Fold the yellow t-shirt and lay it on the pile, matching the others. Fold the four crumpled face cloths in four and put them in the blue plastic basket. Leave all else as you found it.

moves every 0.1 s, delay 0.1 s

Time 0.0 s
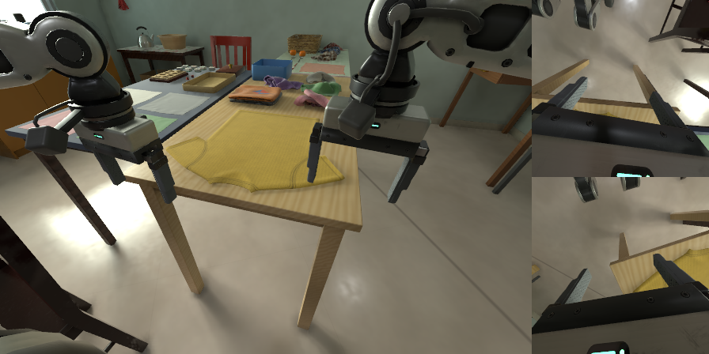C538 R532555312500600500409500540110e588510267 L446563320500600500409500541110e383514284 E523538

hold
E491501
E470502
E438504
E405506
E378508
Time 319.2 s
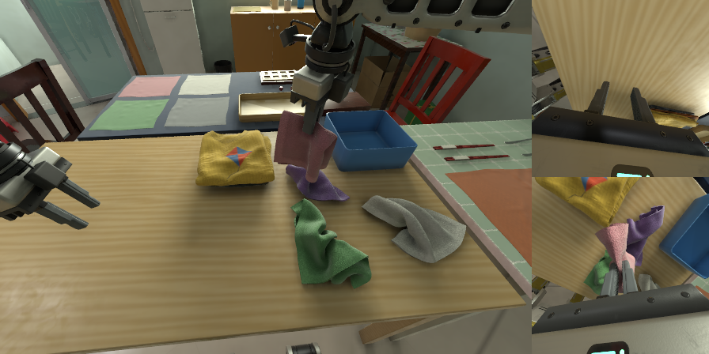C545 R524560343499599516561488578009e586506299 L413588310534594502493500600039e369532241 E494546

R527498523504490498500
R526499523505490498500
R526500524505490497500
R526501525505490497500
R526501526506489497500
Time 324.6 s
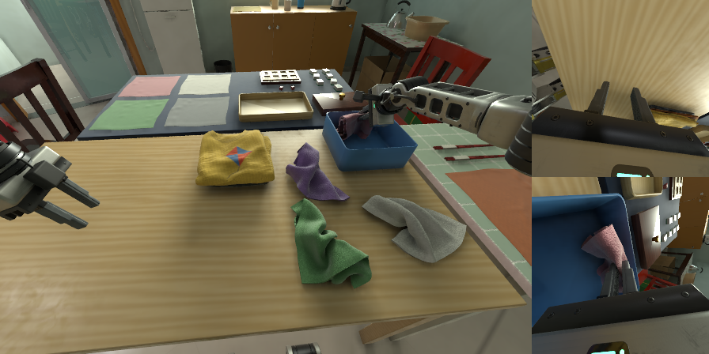C545 R582592410496569572495428569008e590538300 L413587310534594502493500600039e369532241 E494546

R501504488494500500500
R501504488493500499500
R501504488493500499500
R501504489493500499500
R501505489493500500500
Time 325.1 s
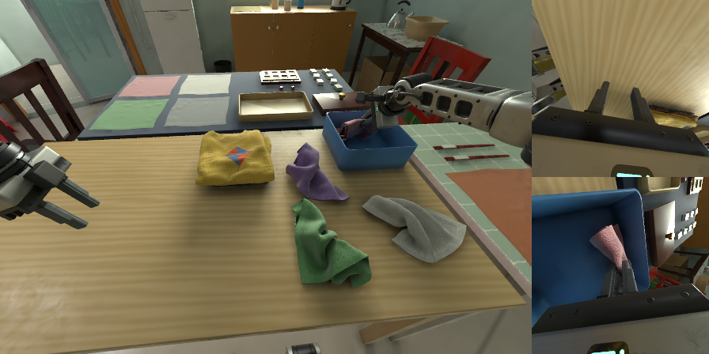C545 R582594403496577563495437577008e593536299 L413587310534594502493500600039e369532241 E494546

R501506489494500500500
R501507489494500499500
R501507489494500499500
R501507490494500500500
R502508490495500500500e501497500
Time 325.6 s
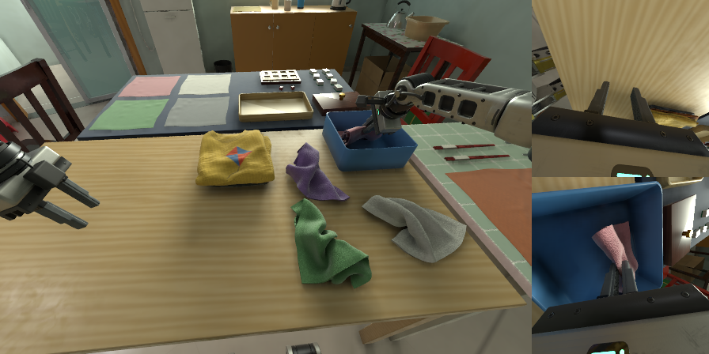C545 R583597398497584555495445584008e594536298 L413587310534594502493500600039e369532241 E494546

R502508490495500500500
R501507491495500499500
R500508491495500499500
R500508491495500500500
R501508491495500500500
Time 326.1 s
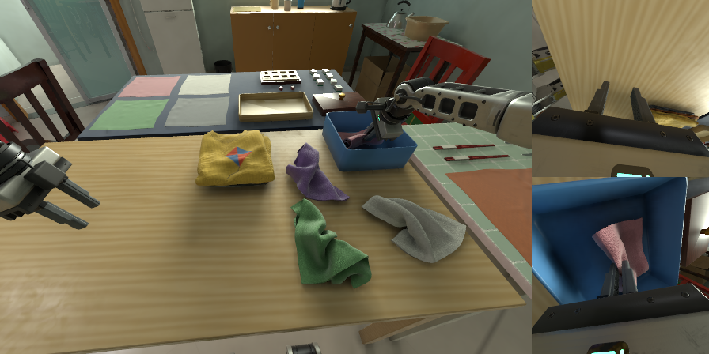C545 R583602393497588547495453588008e595535298 L413588310534594502493500600039e369532241 E494546

R501508491495500499500
R500508491495500499500
R500508492495500500500
R501508493495500500500
R501506494496499500500
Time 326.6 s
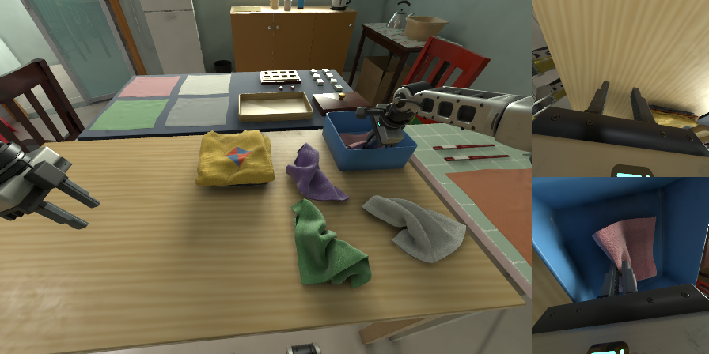C545 R584606388498592539495461592007e595536298 L413587310534594502493500600039e369532241 E494546

R500504495497500500500
R501503497
R500502498499500499500
hold
hold
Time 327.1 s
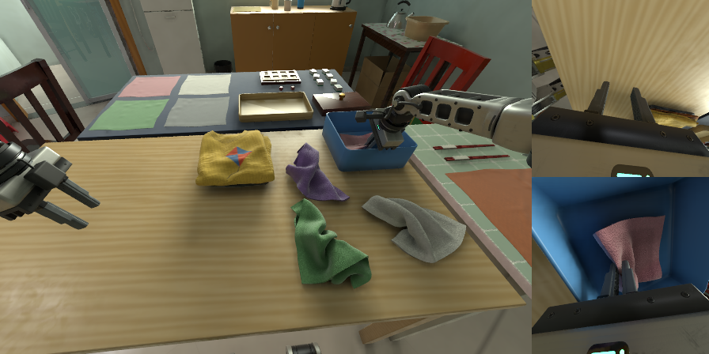C545 R584608386498593536494464593007e594537298 L413587310534594502493500600039e369532241 E494546

R500500500
R500500500500500500518
R500500499
R500500498
hold
R500499499
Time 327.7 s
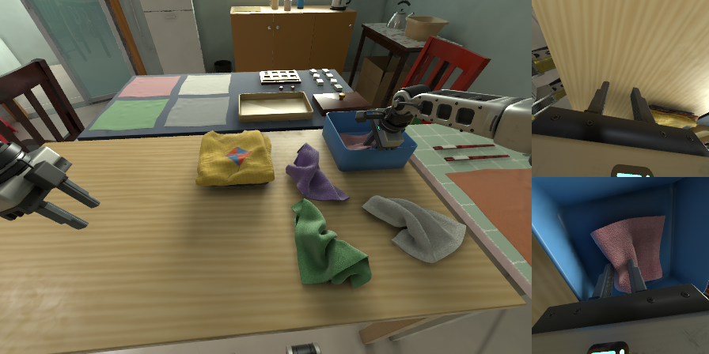C545 R584608386498593536494464593025e595537297 L413587310534594502493500600039e369532241 E494546

R500495499
R500489498
R500484496499500500500
R500481495499500500503
R500480495499500500500
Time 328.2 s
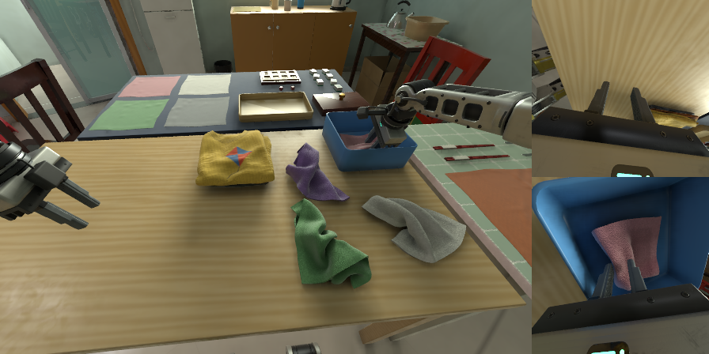C545 R584604385498594535494465593025e597534296 L413587310534594502493500600039e369532241 E494546

R499480494
R498480494498500500500
R497481494
R495481494497500500500
R493480494496500500500
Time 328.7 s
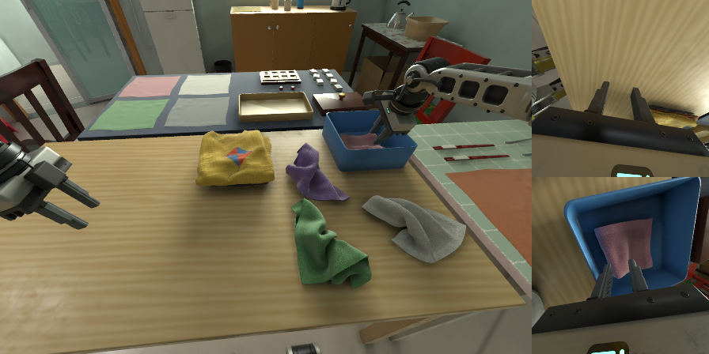C545 R583593382498594533494467594028e600529294 L413588310534594502493500600039e369532241 E494546

R490480494496500500503
R491480493496500500500
R491481493496500500500
R490483493496500500500
R490484494496500499500
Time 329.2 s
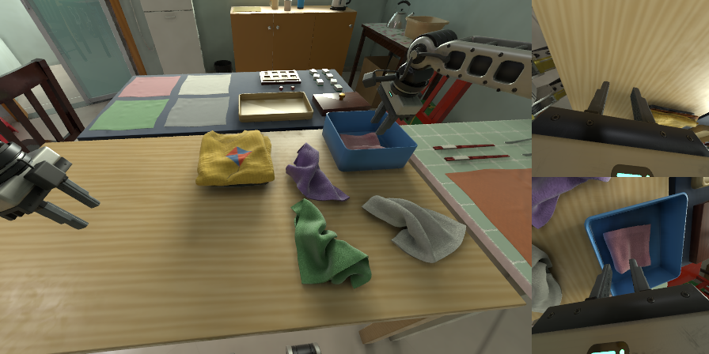C545 R578582378498596527494473596031e599524294 L413587310534594502493500600039e369532241 E494546

R491486495497500499500
R493490496497500500500
R496493497
R498496499499500500500
hold
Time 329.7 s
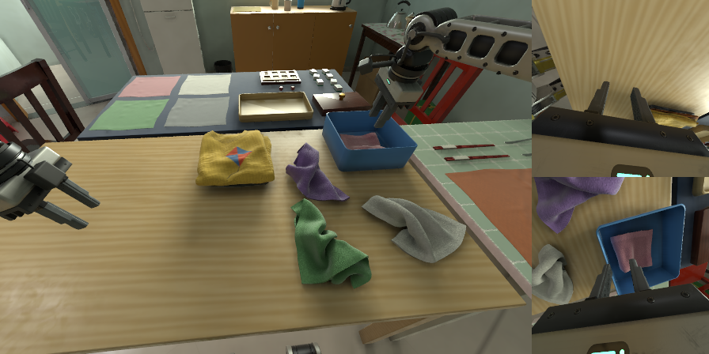C545 R574575376499598521494479598031e597521295 L413587310534594502493500600039e369532241 E494546

hold
hold
R494503502
R486506505501500500500
R479510507502500500500
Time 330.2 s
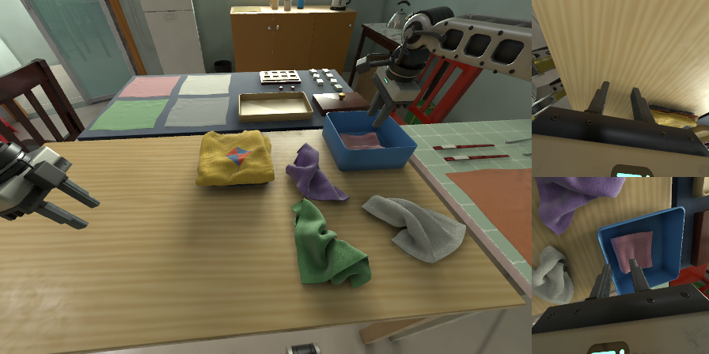C545 R572576376499598521494479598031e597521296 L413587310534594502493500600039e369532241 E494546

R475512508502500500500
R472513509502500500500
R471513510503500500500
R472513510503500501500e483503509
R474512509502500501500
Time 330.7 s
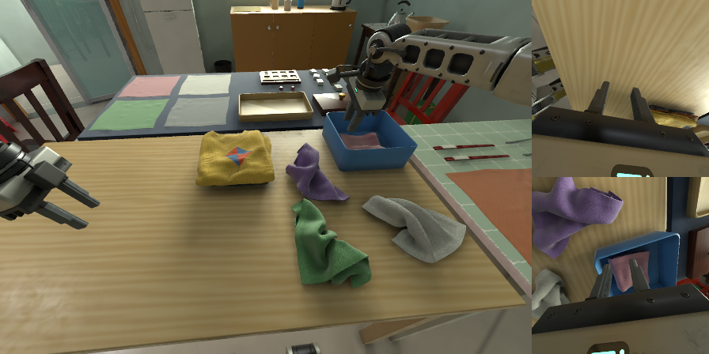C545 R558583381499597525494475597031e589523301 L413587310534594502493500600039e369532241 E494546

R479509507502500500500
R485507504
R493504503501500500500
R498501501
hold
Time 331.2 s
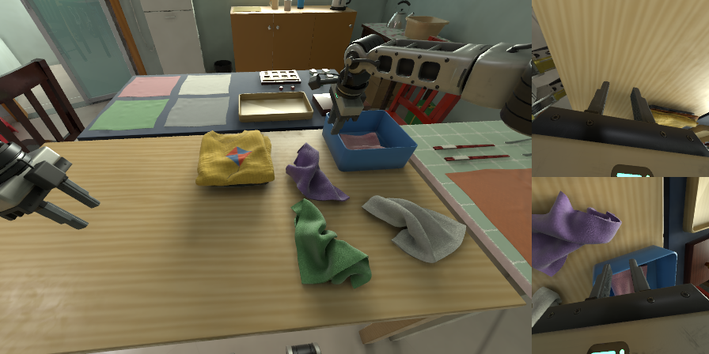C545 R549586384498596527494472596031e582525305 L413588310534594502493500600039e369532241 E494546

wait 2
R500500500
R502500502
R506499506502500500500
R510499510503500500500
R513498514504500500500
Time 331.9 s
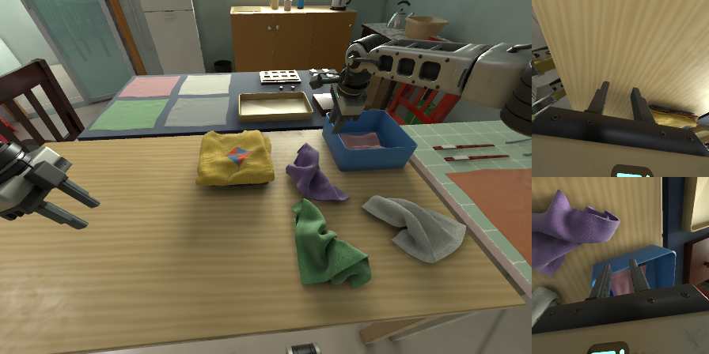C545 R551586385498596529494471596031e582525305 L413588310534594502493500600039e369532241 E494546

R514498516504500501500
R515498516504500501500
R514499514504500500500
R511499511504500500500
R507499507
